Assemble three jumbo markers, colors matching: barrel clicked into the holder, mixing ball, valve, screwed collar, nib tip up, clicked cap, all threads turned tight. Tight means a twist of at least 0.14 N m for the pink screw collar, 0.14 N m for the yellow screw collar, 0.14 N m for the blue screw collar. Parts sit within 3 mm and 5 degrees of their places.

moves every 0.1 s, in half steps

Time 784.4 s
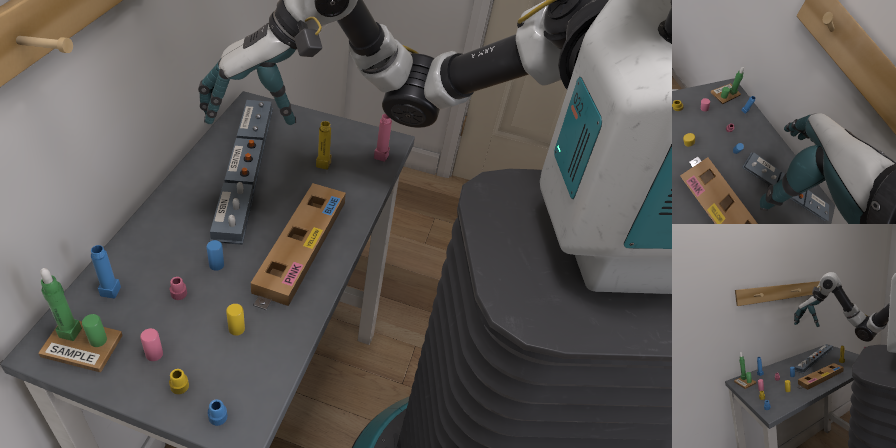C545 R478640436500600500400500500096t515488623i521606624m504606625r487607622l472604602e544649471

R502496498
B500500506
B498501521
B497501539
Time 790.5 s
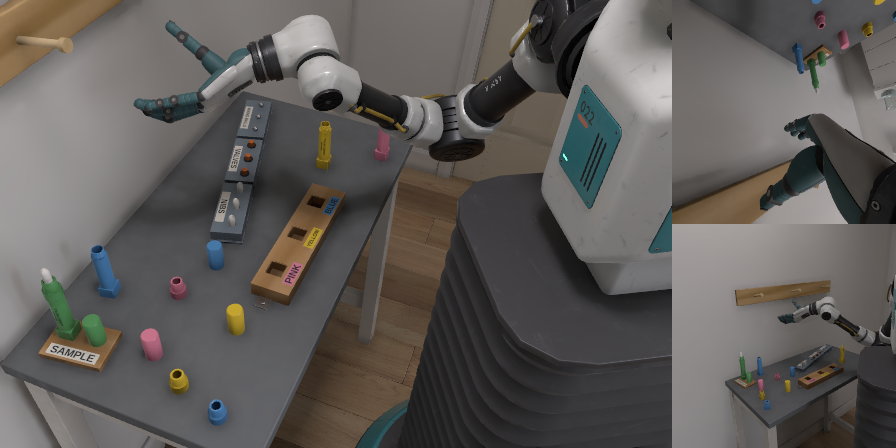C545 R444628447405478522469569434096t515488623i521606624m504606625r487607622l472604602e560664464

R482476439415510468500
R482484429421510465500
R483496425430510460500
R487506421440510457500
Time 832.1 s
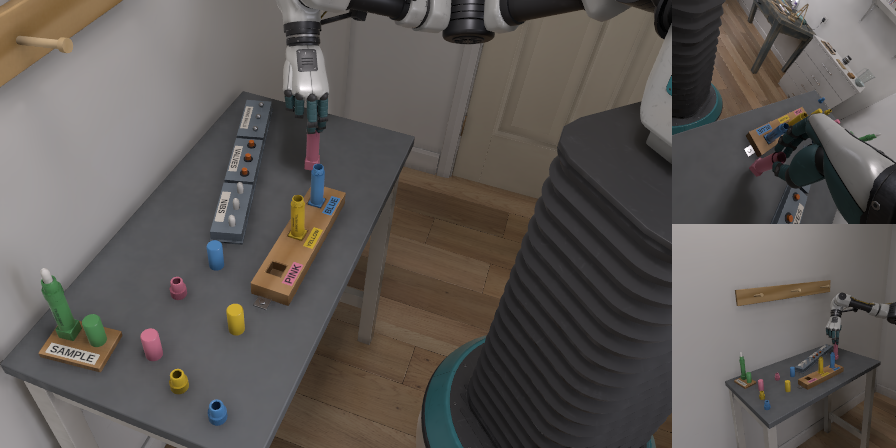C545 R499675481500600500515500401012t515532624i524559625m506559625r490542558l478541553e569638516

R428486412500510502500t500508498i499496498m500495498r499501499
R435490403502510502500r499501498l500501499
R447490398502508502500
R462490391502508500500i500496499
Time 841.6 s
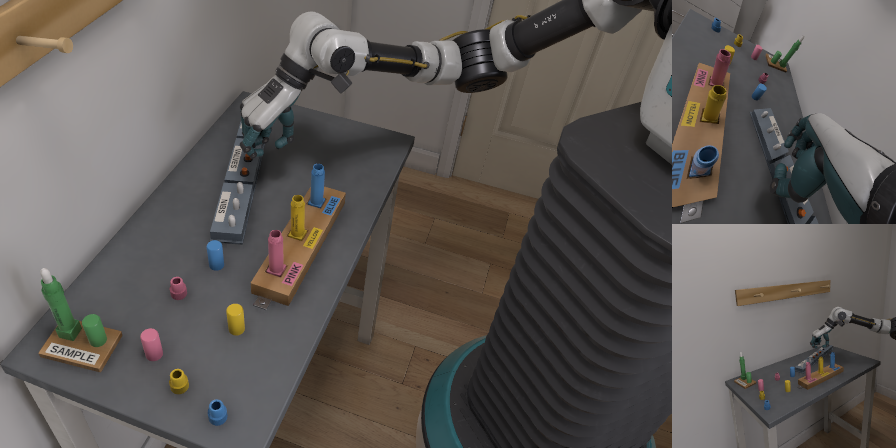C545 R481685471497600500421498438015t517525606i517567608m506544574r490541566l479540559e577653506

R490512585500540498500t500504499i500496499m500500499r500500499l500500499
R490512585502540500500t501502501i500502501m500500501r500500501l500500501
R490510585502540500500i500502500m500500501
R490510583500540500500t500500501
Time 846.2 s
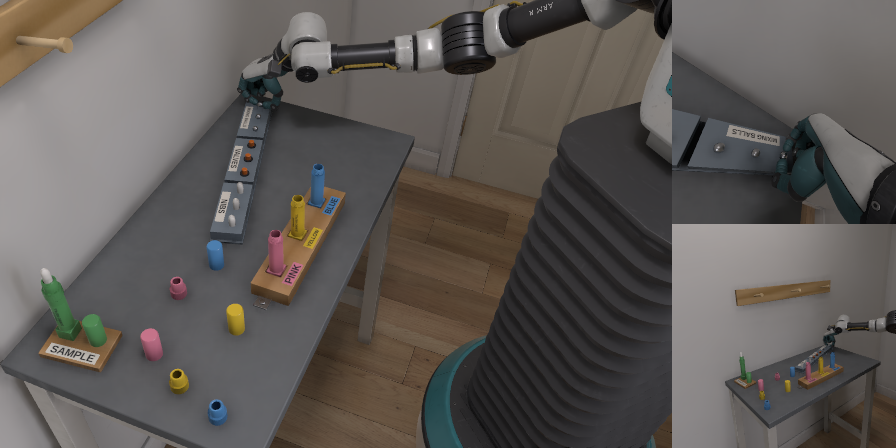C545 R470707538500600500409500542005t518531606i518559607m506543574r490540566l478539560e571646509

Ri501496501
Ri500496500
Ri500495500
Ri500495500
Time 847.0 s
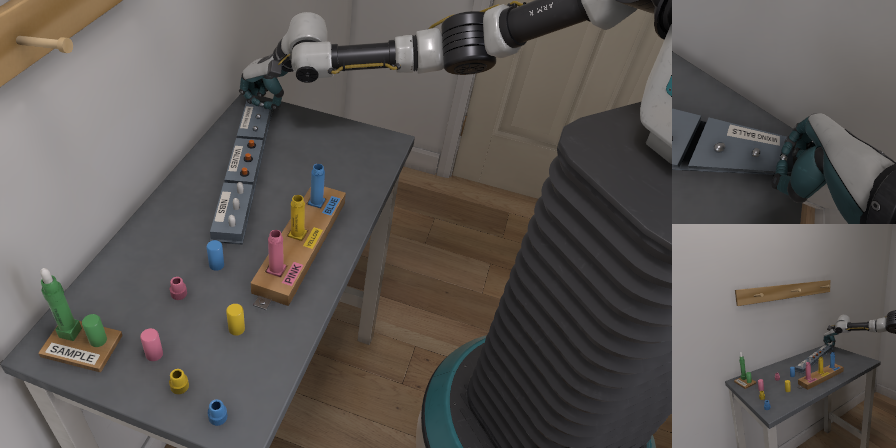C545 R471707538500600500409500542003t517531606i519554607m506544572r490540564l479539558e571646509

R506482495m500500497r500500497l500500497
R505470493t501502499i501497499m500500497r500500497l500500498
R512458479m500500497l500500498
R522452454t500502499m500500497r500501497l500501498
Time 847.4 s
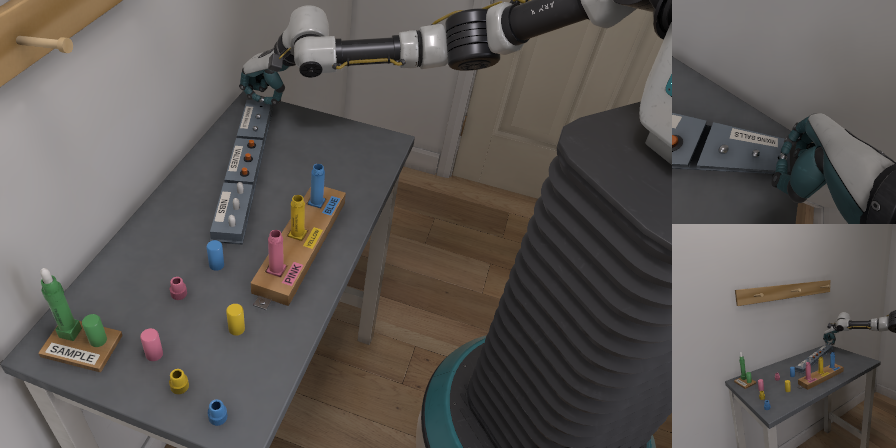C545 R472701535500600500409500542002t518532606i519554608m507544569r490540561l478540555e574646512

R534452429
R542456412
R547460399
R547464397t500501499m500501499r500501499
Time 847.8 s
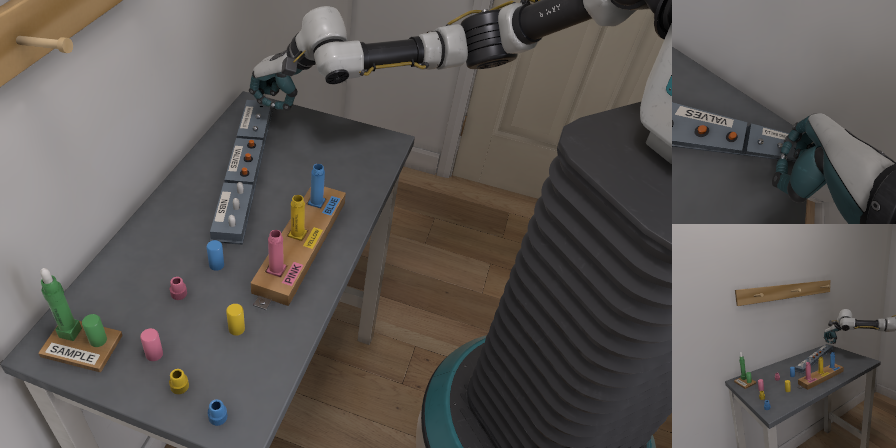C545 R479694520499600500409499542002t518532606i520554608m507544568r490541560l478540554e583648517

R547468395
R547468395
R547468395
R547468395
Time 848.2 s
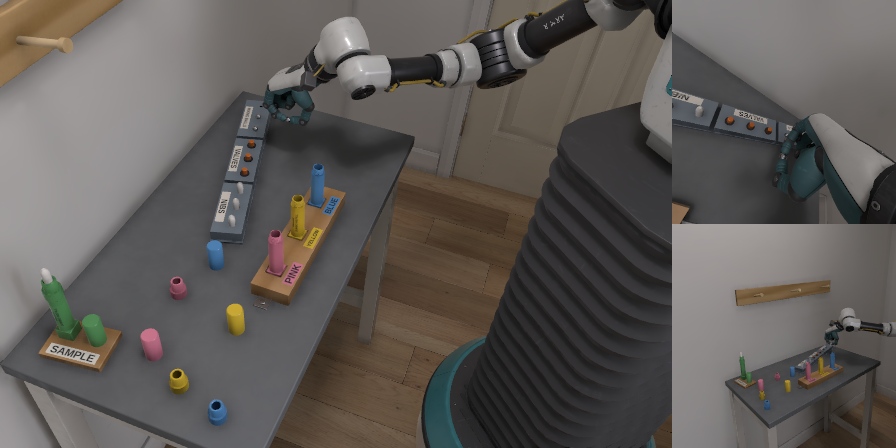C545 R489687497499600500409499542003t518532606i520554608m507545567r490542559l478540554e587655512

R547468395
R545468396
R545470398
R541474402
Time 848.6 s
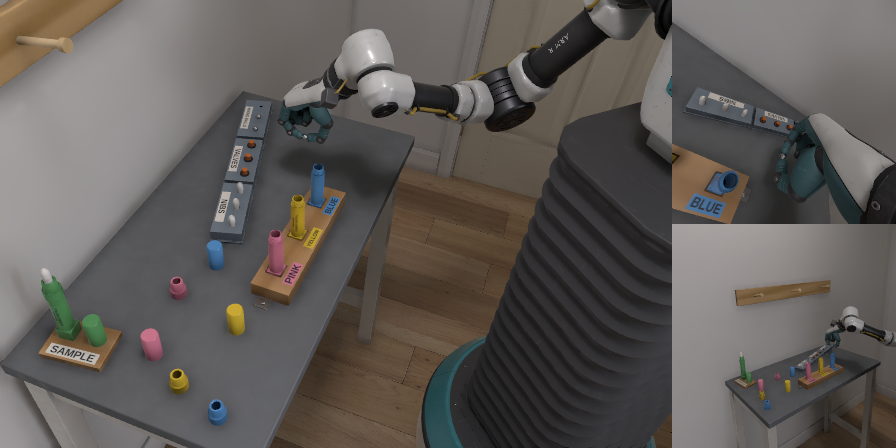C545 R496682479499600500409499542003t518532606i520554608m507545567r490542559l478540554e589665494

R538478414500500498500
R532484429
R524494450
R515502468
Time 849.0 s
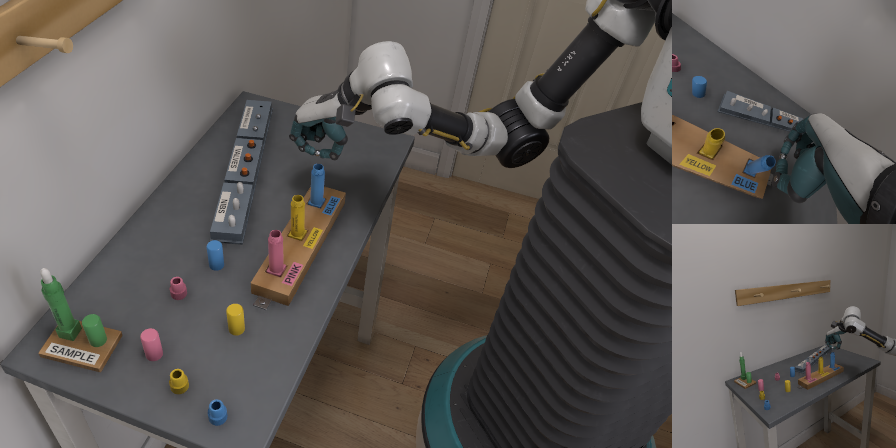C545 R503680463500600500409500542003t518532606i520554608m507545567r490542559l478540554e592671475

R509504483
hold
R504498498
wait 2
R500498498
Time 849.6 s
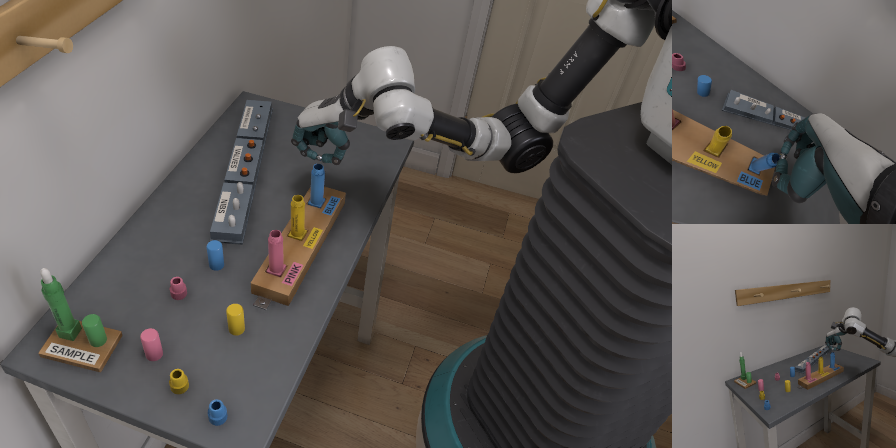C545 R504680462500600500409500542003t518532606i520554608m507545567r490542559l478540554e593671472

R498502498
R500504500
R502508500
R502510500
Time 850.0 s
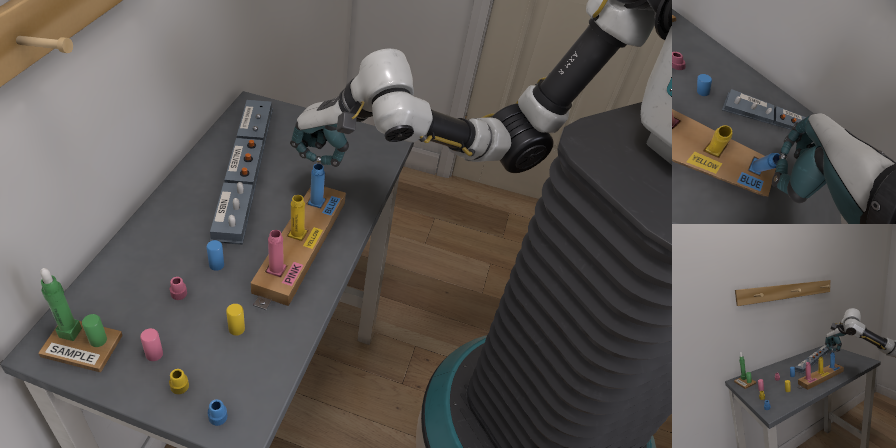C545 R503682462500600500409500542003t518532606i520554608m507545567r490542559l478540554e593671472

R502512498
R502510498
R502506498
R502502500
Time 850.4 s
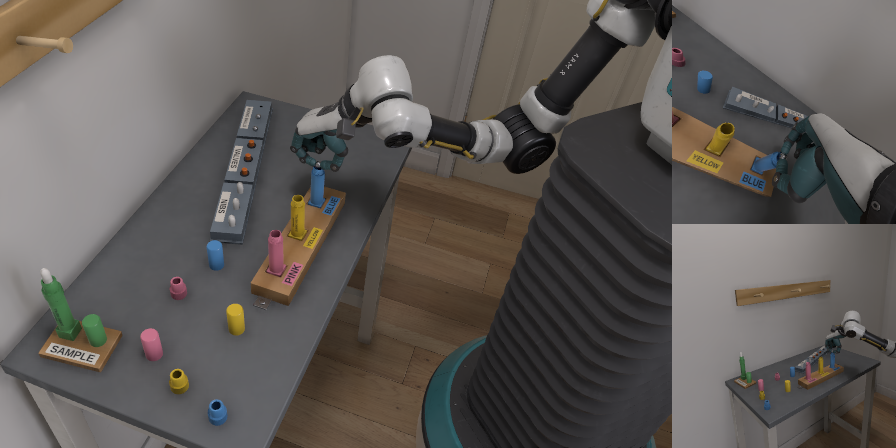C545 R503684462500600500409500542003t518532606i520554608m507545567r490542559l478540554e594672472

hold
hold
hold
Ri500498499
Rt500500501i500499500
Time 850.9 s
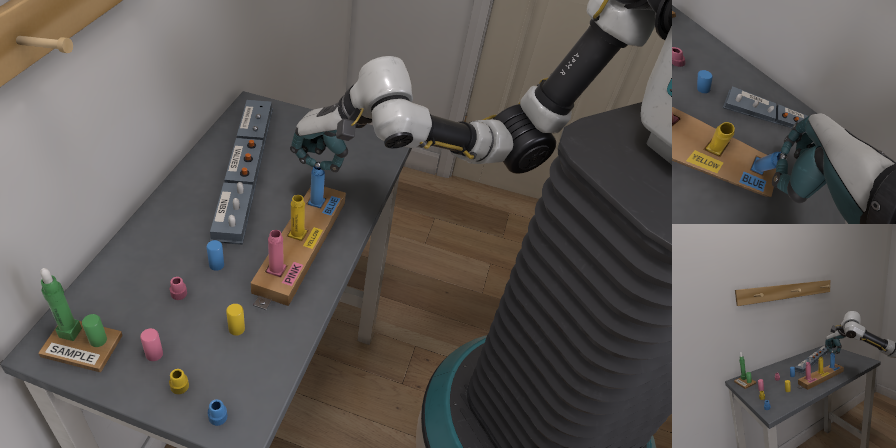C545 R503685462500600500409500542003t518532606i519554608m507545567r490542559l478540554e594672473

Rt500498500i500502500
Rt500495500i500505500
Rt499492500i499512500m500500502r500500502l500500501
Rt499493500i498513500m500499505r500500503l501499503
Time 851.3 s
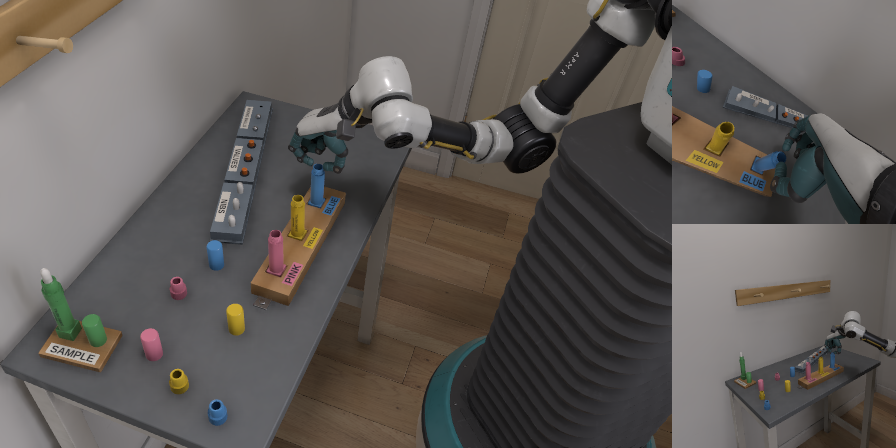C545 R503685462500600500409500542010t517527607i519560608m507545567r490542559l478540554e594672473

Rt500499500i498507500r500501503l501498503
Rt501503500m500499505r500500502l501499504
Rr500500502l500500502
Rl500500502
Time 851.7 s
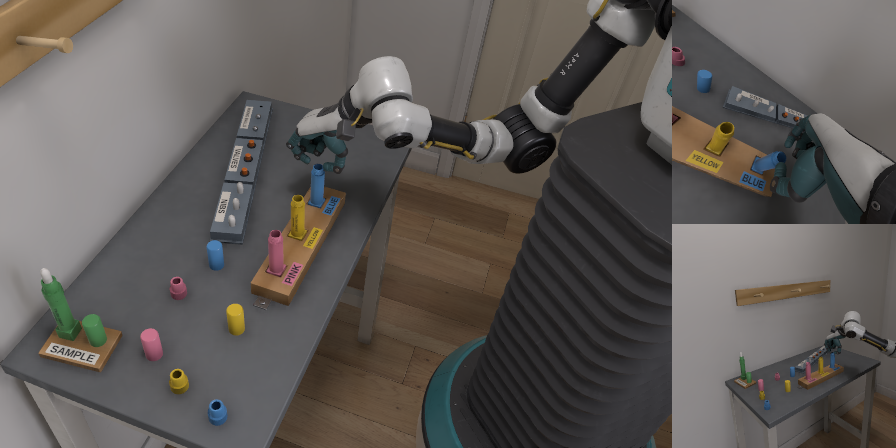C545 R503685462500600500409500542013t518527607i517567608m507543573r490542563l479539558e594672473

R502488500t500501500r500500502
R500476502500498500500r500499501
R491472517500496500500m500500501r500499501
R480478540500494500500r500499501
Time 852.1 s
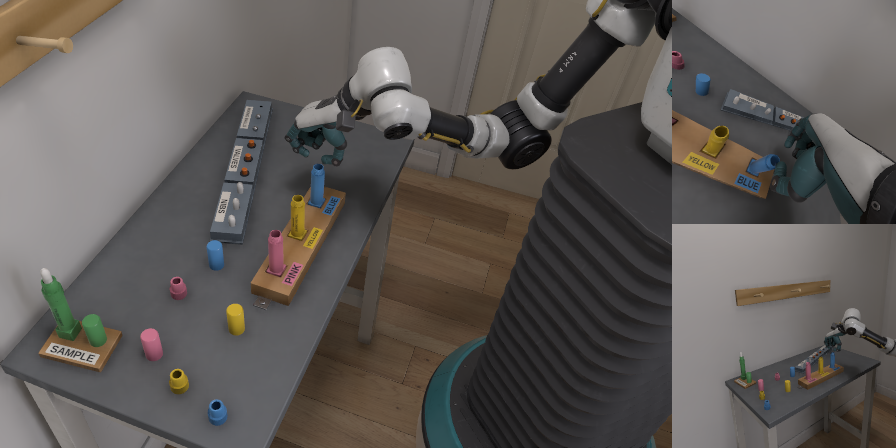C545 R502681464500600500409500541012t518527607i517567608m507543574r490541565l479539559e593671475

R466492567500490500500
R456506588500486500500r500499501
R451516599500486500500
R449520601500486502500
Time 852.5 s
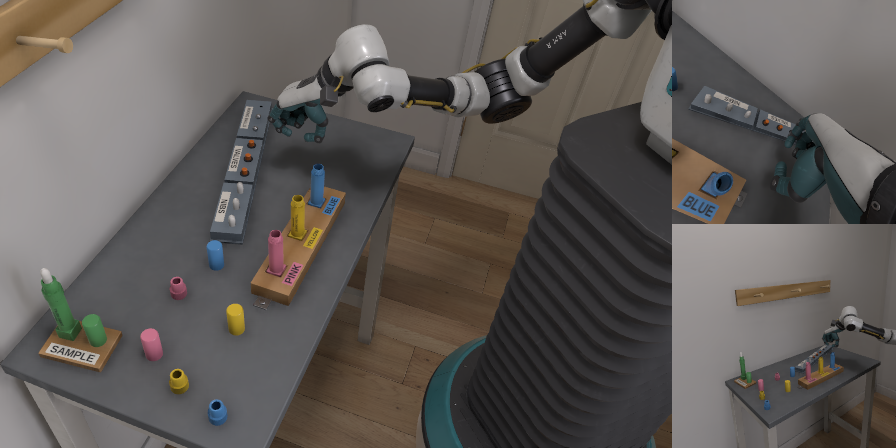C545 R493683482501600500405501532012t518527607i517567608m507543574r490540566l479539559e588664498

R449524601500484502500
R449524599500484502500
R449524599500484502500
R447526601500484502500
